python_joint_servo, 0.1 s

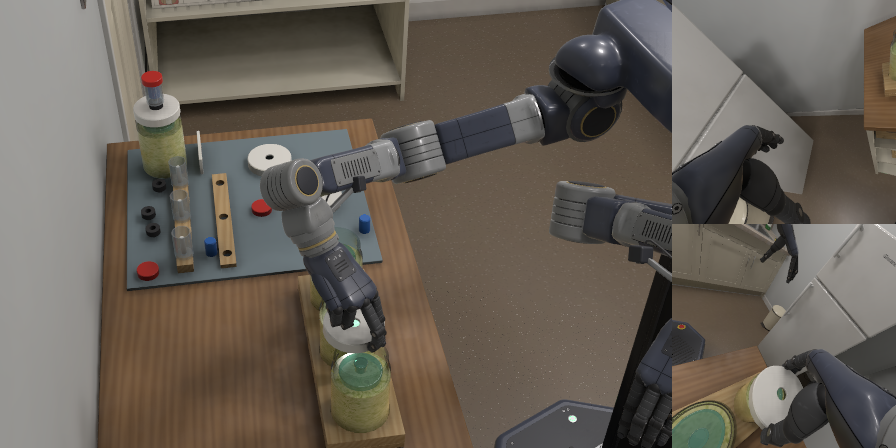R joints 13 86 -47 34 88 -103 -77, 606 -110 1073, 0 0 -100, -17 99 0, 84, tips 15 -2 125, 24 98 127, 6 97 125, -10 42 56, -22 41 51. L joints -59 81 57 138 -77 -97 -50, 356 237 1084, 0 0 -100, -94 -34 0, 96, tips 15 12 123, 21 -106 124, 4 -106 125, -13 -107 122, -28 -104 102. Torso joints 592. Base. Camera 1147 697 2158, -39 -62 -67, -84 54 0
right.servo_j([0.233, 1.492, -0.820, 0.595, 1.541, -1.804, -1.340])
right.gripper.move(0.084)
right.move_thumb(0.015, -0.002, 0.125)
right.move_index(0.024, 0.098, 0.127)
right.move_middle(0.006, 0.097, 0.125)
right.move_ring(-0.010, 0.042, 0.056)
right.move_little(-0.022, 0.041, 0.051)
left.servo_j([-1.036, 1.407, 0.992, 2.401, -1.351, -1.700, -0.877])
left.gripper.move(0.096)
left.move_thumb(0.015, 0.012, 0.123)
left.move_index(0.021, -0.106, 0.124)
left.move_middle(0.004, -0.106, 0.125)
left.move_ring(-0.013, -0.107, 0.122)
left.move_little(-0.028, -0.104, 0.102)
torso.move(0.592)
base.move(0.000, 0.000, 0.000)

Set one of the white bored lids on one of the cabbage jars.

right.servo_j([0.165, 1.491, -0.826, 0.530, 1.528, -1.785, -1.399])
right.gripper.move(0.070)
right.move_thumb(0.016, 0.035, 0.123)
right.move_index(0.022, 0.083, 0.129)
right.move_middle(0.006, 0.075, 0.124)
right.move_ring(-0.011, 0.042, 0.056)
right.move_little(-0.021, 0.041, 0.052)
left.servo_j([-1.037, 1.407, 0.991, 2.402, -1.352, -1.701, -0.877])
